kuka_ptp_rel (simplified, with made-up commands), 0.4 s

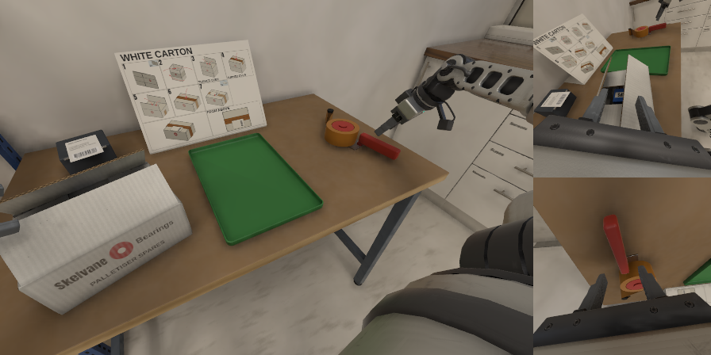R joints 113 89 -120 58 -66 61 139, 412 -681 92, 50 3 -86, -6 100 0, 55. L joints 54 64 -49 111 115 -46 111, 469 136 199, 33 -85 -42, -89 -12 -45, 50. Torso joints 326. Base. Head -34 41. Camera 110 -47 427, 62 -42 -66, -56 -83 0

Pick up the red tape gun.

R: PTP_REL {A1 -3.15, A2 -1.80, A3 -1.72, A4 -1.65, A5 4.32, A6 -3.19, A7 -1.86}
L: PTP_REL {A1 0.06, A2 -0.11, A3 -0.05, A4 -0.10, A5 -0.07, A6 -0.05, A7 0.05}
